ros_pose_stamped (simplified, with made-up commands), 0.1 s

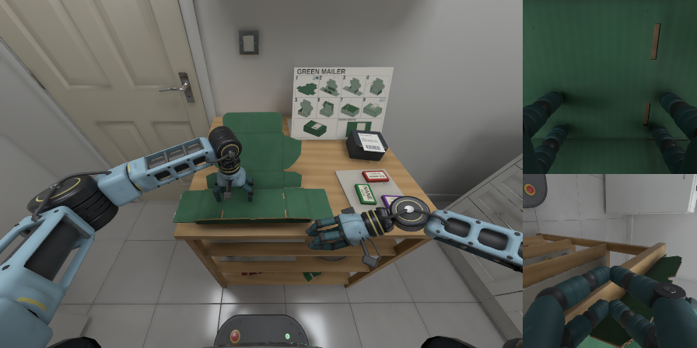R 328 -142 34, 0 82 -57, 0 57 82, 0, tips 19 -6 131, 19 6 131, -19 5 131, -19 -8 131. L 489 87 17, 5 0 -100, 0 100 0, 88, tips 19 53 131, 19 -51 131, -19 -50 132, -19 50 132. Base. Head 0 47. Camera 130 -2 504, 68 0 -73, 0 -100 0
right_pose: {position: {x: 0.3279, y: -0.1419, z: 0.0345}, orientation: {x: 0.001, y: -0.887, z: -0.462, w: 0.000}}
right_gripper: {position: 0.0000}
right_thumb: {thumb_x: 0.0187, thumb_y: -0.0060, thumb_z: 0.1309}
right_index: {index_x: 0.0186, index_y: 0.0063, index_z: 0.1313}
right_middle: {middle_x: -0.0186, middle_y: 0.0050, middle_z: 0.1311}
right_ring: {ring_x: -0.0186, ring_y: -0.0076, ring_z: 0.1313}
left_pose: {position: {x: 0.4892, y: 0.0868, z: 0.0168}, orientation: {x: 0.000, y: 1.000, z: -0.001, w: 0.023}}
left_gripper: {position: 0.0879}
left_thumb: {thumb_x: 0.0188, thumb_y: 0.0531, thumb_z: 0.1309}
left_index: {index_x: 0.0186, index_y: -0.0511, index_z: 0.1308}
left_middle: {middle_x: -0.0186, middle_y: -0.0502, middle_z: 0.1317}
left_ring: {ring_x: -0.0186, ring_y: 0.0502, ring_z: 0.1319}
base: {forward: 0.0000, left: 0.0000, turn_left: 0.000}
head: {pan: -0.002, tilt: 0.821}

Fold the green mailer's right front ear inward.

right_pose: {position: {x: 0.3279, y: -0.1408, z: 0.0339}, orientation: {x: 0.002, y: -0.887, z: -0.462, w: 0.001}}
right_thumb: {thumb_x: 0.0187, thumb_y: -0.0028, thumb_z: 0.1296}
right_index: {index_x: 0.0186, index_y: 0.0023, index_z: 0.1293}
right_middle: {middle_x: -0.0186, middle_y: 0.0010, middle_z: 0.1289}
right_ring: {ring_x: -0.0186, ring_y: -0.0036, ring_z: 0.1293}
left_pose: {position: {x: 0.4889, y: 0.0875, z: 0.0069}, orientation: {x: 0.001, y: 1.000, z: 0.000, w: 0.028}}
left_gripper: {position: 0.0857}
left_thumb: {thumb_x: 0.0189, thumb_y: 0.0509, thumb_z: 0.1315}
left_index: {index_x: 0.0186, index_y: -0.0501, index_z: 0.1316}
left_middle: {middle_x: -0.0186, middle_y: -0.0501, middle_z: 0.1315}
left_ring: {ring_x: -0.0186, ring_y: 0.0500, ring_z: 0.1318}
head: {pan: 0.001, tilt: 0.820}
